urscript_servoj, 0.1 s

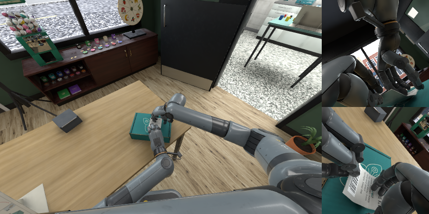R joints 34 38 -56 99 52 -54 -5, 535 -42 98, -4 -7 -100, 49 87 -8, 45, tips 17 16 123, 26 77 125, 6 77 124, -15 78 121. L joints -2 11 -60 101 92 74 -89, 467 -5 129, 80 19 -57, -54 -16 -82, 0, tips 16 -39 124, 24 -55 125, 6 -57 125, -13 -50 121. Torso joints 785. Base. Head -6 50. Camera 124 -8 735, 64 -6 -77, -10 -100 0
servoj([0.5948, 0.6666, -0.9749, 1.7212, 0.9041, -0.9406, -0.0786]) # right
rq_move(136) # right
set_thumb([0.017, 0.016, 0.123]) # right
set_index([0.026, 0.077, 0.125]) # right
set_middle([0.006, 0.077, 0.124]) # right
set_ring([-0.015, 0.078, 0.121]) # right
servoj([-0.0292, 0.1924, -1.0428, 1.7655, 1.6031, 1.2894, -1.5493]) # left
rq_move(254) # left
set_thumb([0.016, -0.039, 0.124]) # left
set_index([0.024, -0.055, 0.125]) # left
set_middle([0.006, -0.057, 0.125]) # left
set_ring([-0.013, -0.050, 0.121]) # left
set_torso([0.785])
set_base([0.000, 0.000, 0.0000])
set_head([-0.0979, 0.8804])

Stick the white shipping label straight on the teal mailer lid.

servoj([0.5999, 0.6568, -0.9840, 1.6983, 0.9106, -0.9466, -0.0833]) # right
rq_move(121) # right
set_index([0.027, 0.082, 0.125]) # right
set_middle([0.006, 0.082, 0.126]) # right
servoj([-0.0270, 0.1911, -1.0398, 1.7635, 1.6068, 1.2867, -1.5505]) # left
rq_move(209) # left
set_thumb([0.017, -0.028, 0.124]) # left
set_index([0.025, -0.063, 0.125]) # left
set_middle([0.006, -0.064, 0.125]) # left
set_ring([-0.014, -0.062, 0.121]) # left
set_base([0.000, 0.000, -0.0001])
